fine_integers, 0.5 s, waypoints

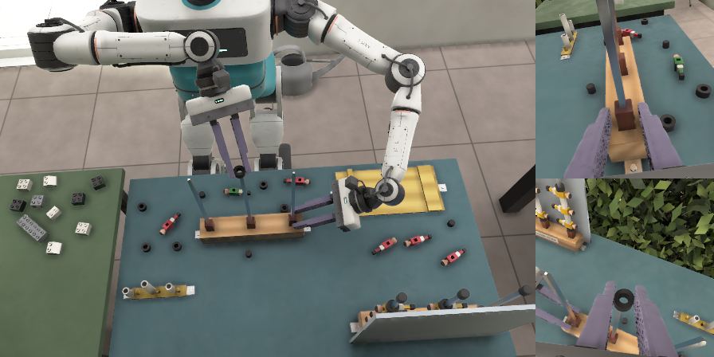R 505 91 1065, 67 22 -71, 31 -95 0, 24. L 499 220 778, 3 -87 -50, -100 -4 0, 34. Base. Camera 943 182 1835, -47 -3 -88, 1 100 -4
50511,9070,106529,-27615,-4337,-11452,2372,49884,22031,77787,16178,-15559,9365,3410,0,0,0

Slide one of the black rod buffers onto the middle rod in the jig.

50493,9075,106516,-27613,-4336,-11438,0,50329,26656,78495,15891,-16881,8174,7410,-51,3,1
